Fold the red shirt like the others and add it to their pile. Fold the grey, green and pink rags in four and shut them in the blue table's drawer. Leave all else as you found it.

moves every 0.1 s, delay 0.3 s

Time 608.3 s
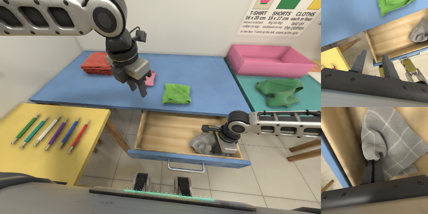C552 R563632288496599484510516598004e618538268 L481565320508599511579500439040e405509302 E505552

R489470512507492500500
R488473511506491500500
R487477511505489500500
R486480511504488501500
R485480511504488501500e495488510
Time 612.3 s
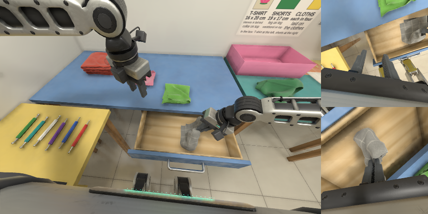C552 R546613307467593516417463541004e620530266 L481565320508599511579500439040e405509302 E505552

hold
hold
hold
hold
hold
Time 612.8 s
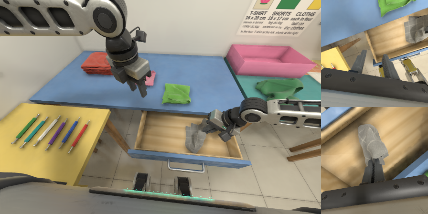C552 R551615306469594514415466541004e622530262 L481565320508599511579500439040e405509302 E505552

R503502499500499499500
R517511497497497494500
R532521494495496488500
R536526491494495486500
R534528490494494485500
R530527492494494485500e494509510
R525524494495496486500e493510511
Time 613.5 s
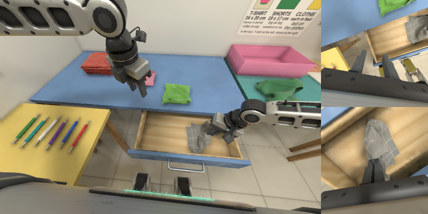C552 R560621304480598508410478538004e622531262 L481565320508599511579501439040e405509302 E505552

R515514497497498491500
R505505499499499496500
hold
hold
hold
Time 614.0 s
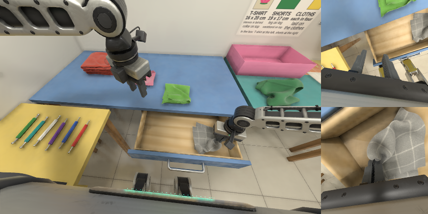C552 R573632301501600499405501532004e619535267 L481565320508599511579501439040e406509302 E505552

hold
R500504499500498501500
R501508499501496502507
R502507499
R501503499500499500515
R501500499500500500500
R501500499500500500508
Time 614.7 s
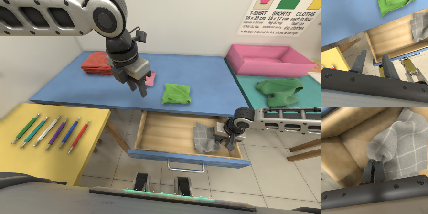C552 R573634301500600499404500529011e619535267 L481565320508599511579500439040e406509302 E505552

hold
R499500500500500500508
hold
R499497501
R498483501
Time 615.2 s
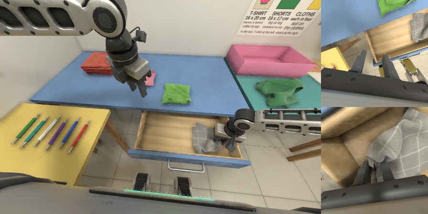C552 R574635300500600499404500529029e619535266 L481565320508599511579500439040e405509302 E505552

R498469500
R498467499500502500500
R497471501500504500500
R496474502499505500500
R496475501499505500503
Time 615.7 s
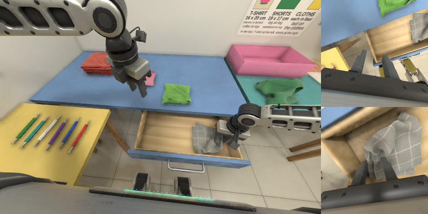C552 R573626300500600500404500529037e621533264 L481565320508599511579500439040e406509302 E505552

R496477503500508500500
R496479504500512500505
R496481505500514500500
R495481505500515500500
R495481505500515501500e498491502
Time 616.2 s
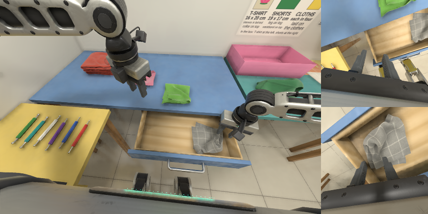C552 R571613301500600499408500538040e623528261 L481565320508599511579500439040e406509302 E505552

R495481505500514500505
R495481505500514500500
R495482504500513500500
R497489502500508500500
hold
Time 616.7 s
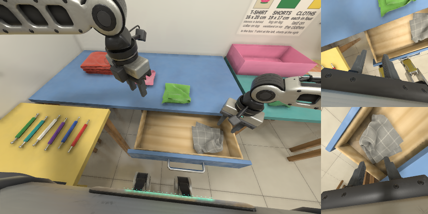C552 R568601304499600500422499562047e622523261 L481564320508599511579501439040e406509302 E505552

hold
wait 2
R496521503498506498483
R491541505496513497467
R490549505496515496500
R491547504497514496500
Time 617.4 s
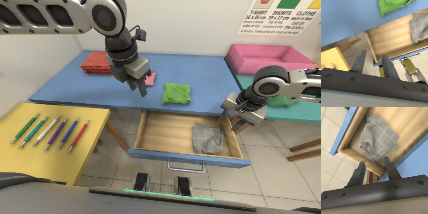C552 R567597305499600500430499571047e622522262 L481564320508599511579501439040e406509302 E505552

R494542502498509498500e484518520
R498536500500503499500e491515510
R500534499e492516507
R501533499e492517506
R502528499e494513504
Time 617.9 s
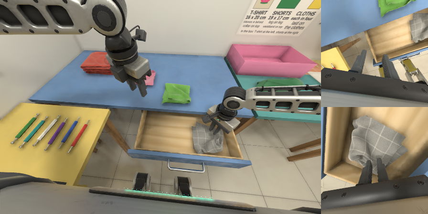C552 R563621307504600493448509585014e613532276 L481565320508599511579501439040e406509302 E505552

R502522497500500500512
R503512496
R504510493500500501514
R505510490
R504510490498499499513
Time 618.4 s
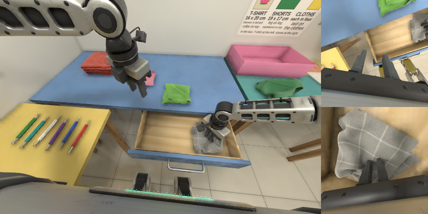C551 R563636307505600494448508585024e610539279 L481565320508599511579501439040e406509302 E505552

R506509488
R505509489496500499511
R506509488
R505509489496500499510
R506509488
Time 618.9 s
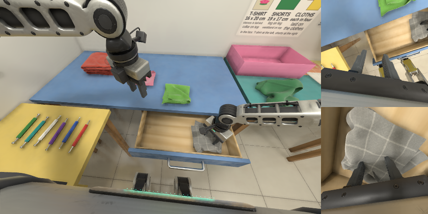C551 R565636305504600497448504585050e612539276 L481565320508599511579500439040e406509303 E505552

R505509490496500498511
R506508488496500498500
R505508489496499498510
R506508488
R505508490495500498497
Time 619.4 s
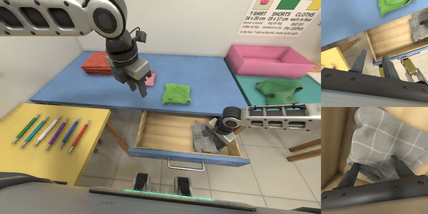C551 R566636302503600497448505586081e615538273 L481565320508599511579500439040e406509303 E505552

hold
R505505492
R505490492
R505474493
R501464500499501499500
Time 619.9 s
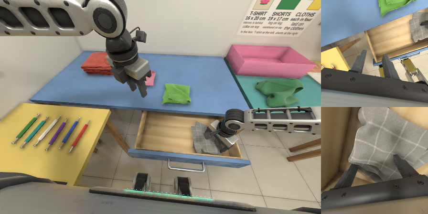C551 R567636300502600497448504585091e616538271 L481565320508599511579500439040e406509302 E505552

R499463502501502500500
R498465503501502501503
R497467503501503501488e505485493
R496470506502508501500e503486496
R496474508502513501473
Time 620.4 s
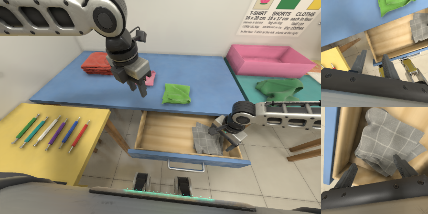C552 R568622298504600495449506586090e619532267 L481565320508599511579500439040e406509302 E505552

R495476510502515501500
R495476510501515501486
R495475510502515501500
R496477509502514501500
R497486505501509500500
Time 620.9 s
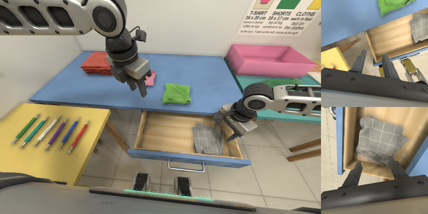C552 R566606302501600499465502594065e621526264 L481565320508599511579501439040e405509302 E505552

R499496502500503500500
hold
hold
hold
hold
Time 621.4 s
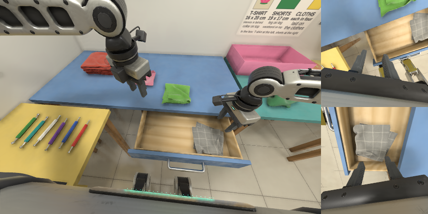C552 R565597305500600501484499599051e621523264 L481565320508599511579500439040e406509302 E505552

R497504501501506501496
R494506502501513502492
R493507502501516502500
R493507502501516502497
R493507502501516502500
R493507502501516502496e496500506
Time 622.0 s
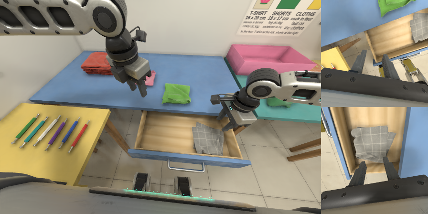C552 R563599306499600502496498600043e621524265 L481565320508599511579500439040e405509302 E505552

R493507502500516502500
R493506502501516502497
R494507501501516502500
R493507502501516502496
R493507502501516502500
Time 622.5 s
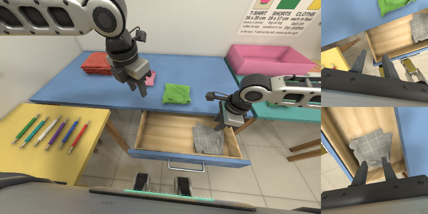C552 R559602307496600504527497596032e619525267 L481565320508599511579501439040e406509302 E505552

R493507502501516502496
R494507502501516502500
R494507503501515502497
R493506502501515502500
R493506502501516502496
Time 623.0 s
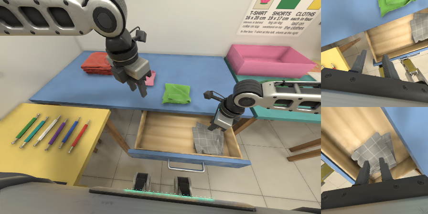C552 R556606308494600507555497583025e618528270 L481565320508599511579501439040e406509302 E505552

R494507502501516502500
R494507502501516502497
R494507502501516502500e495503506
R494507502501516502497
R494508504502516502500
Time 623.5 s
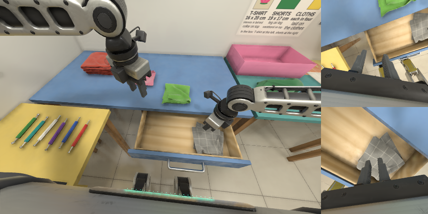C552 R552610309493599511577498563014e616531272 L481565320508599511579501439040e406509302 E505552

R494509505502515501500
R495509506502515501500
R496509506503516501496
R496510505503516501500
R496510505503516501500
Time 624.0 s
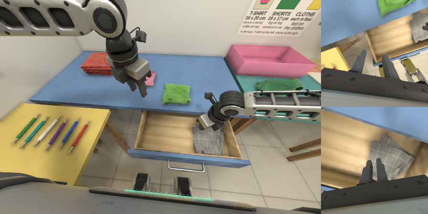C552 R549615311495599516593499537012e614534275 L481565320508599511579501439040e405509302 E505552

R495510506503516500500
R495509506503516500495
R496509506503516501500
R497512505503515501500e492509506
R498524504502509500500e491512506
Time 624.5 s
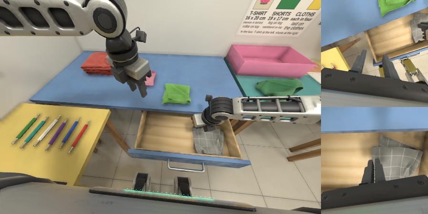C552 R546620315500598522600499507000e610540278 L481565320508599511579501439040e406509302 E505552

R499533503502503500500e492517502
R500523501
R500508500501499500500
hold
hold
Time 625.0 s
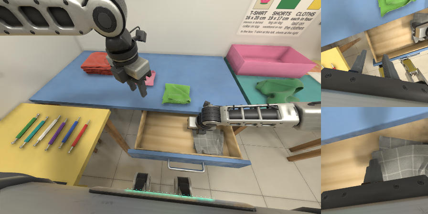C552 R545632317503597526599500489000e606547281 L481565320508599511579501439040e405509302 E505552

R500507502502500500500
R500514504503500500500
R499514502502500500500
R500510501
R500509499500500500500
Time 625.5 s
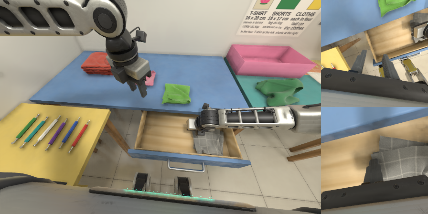C552 R545634317503596528600500490000e605549280 L481565320508599511579500439040e406509302 E505552

hold
hold
hold
R500505499
R500502499
R500501499
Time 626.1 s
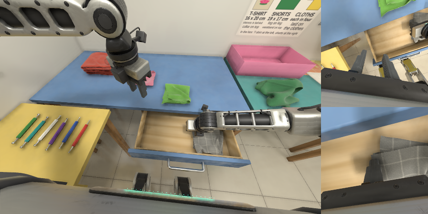C551 R545636319503595531600500490000e604551281 L481565320508599511579501439040e406509303 E505552

hold
R502501502
R504501506500500500500
R505501509501500500500
R504501509
R505501509
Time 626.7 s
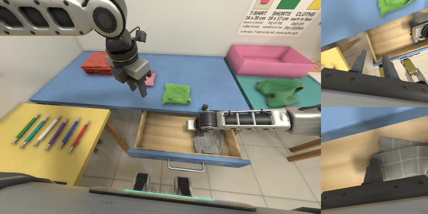C552 R545636318503595530600500490000e604551280 L481565320508599511579501439040e406509302 E505552

R505501509
R505501509501500500500e499496503
R504501508
R503501505
hold
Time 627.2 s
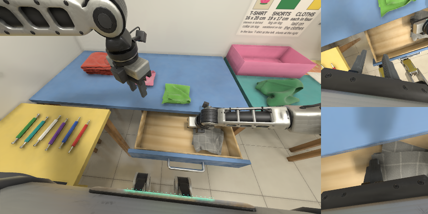C552 R547636323503595531600500490000e605550280 L481565320508599511579501439040e406509302 E505552

hold
hold
R500487498
R500474495500500500510
R499465494499500500500
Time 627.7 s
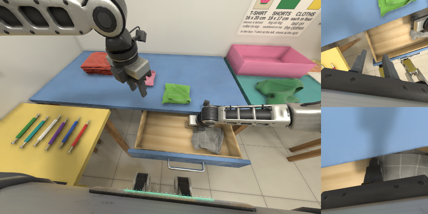C552 R548635325503595532600500491000e604549281 L481565320508599511579501439040e406509302 E505552

R497462493497500500514
R496460493496500500500
R496461494496500500513e505478501
R495461498494500500500e500477505
R494462502493501500513e497479507
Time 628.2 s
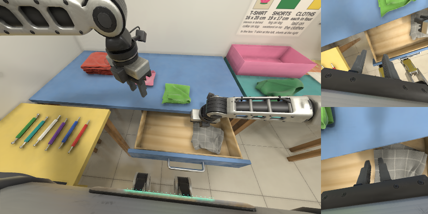C552 R547619322502596529600500491020e608543280 L481565320508599511579500439040e406509302 E505552

R493462504492500501500e494481508
R494464504492500501500e496482506
R496478503
R498493501498500500500
hold
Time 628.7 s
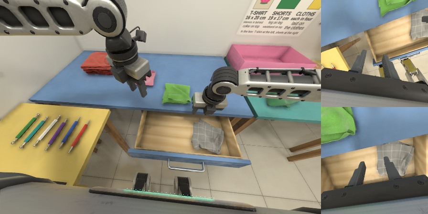C552 R544598322501598518600500490046e608531282 L481565320508599511579500439040e406509302 E505552

hold
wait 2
R500501501
hold
R500501500
hold
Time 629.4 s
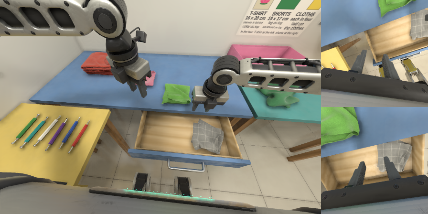C552 R544595322501599515600500490046e607529283 L481565320508599511579500439040e406509302 E505552

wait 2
R497500504499493500503
R494501508499486499505
R493501510499484499500
R493501509498484500500
R492500509498484500500
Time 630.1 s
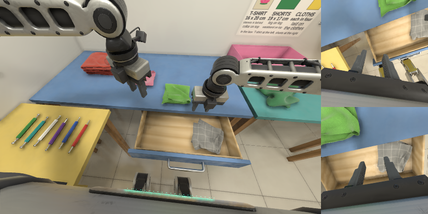C552 R544595323501599514600500491046e606529284 L481565320508599511579501439040e406509302 E505552

R492500509498483499504
R492500509499483499500
R493501510499484499500
R493501509498484500500
R493500509498484500503
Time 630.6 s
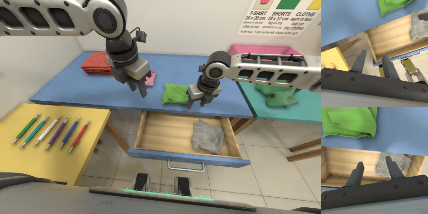C552 R539595328498599511597499525055e602529288 L481565320508599511579501439040e405509302 E505552

R493500509499484499500e489497508
R493501510499484499500
R493500510498484500500
R493500509498484499504
R492503508500484499500
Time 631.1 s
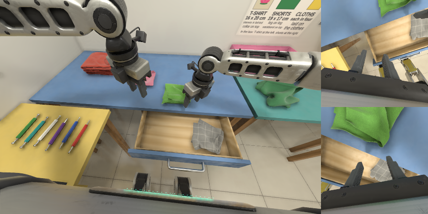C552 R535595333497600507584499554058e597529291 L481565320508599511579501439040e405509302 E505552

R492504509501485499500
R493505509500485499500
R492505509500485499500
R492505508501485499500
R492504509501485499503
